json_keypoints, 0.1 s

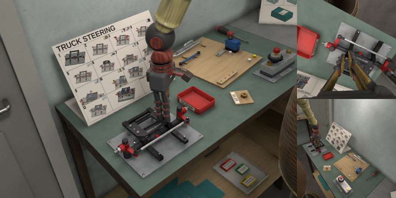R 446 336 957, -1 0 -100, -53 85 0, 12. Base. Camera -200 773 1621, 68 -40 -61, -55 -83 -7
{"arm": {"points": [446.3, 336.3, 1077.4, 454.3, 322.0, 957.5, 437.0, 349.4, 957.4]}, "base": [0.0, 0.0, 0.000]}

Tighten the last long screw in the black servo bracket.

{"arm": {"points": [446.1, 337.0, 1077.6, 451.6, 324.3, 957.6, 439.8, 349.0, 957.6]}, "base": [0.1, 0.0, 0.000]}
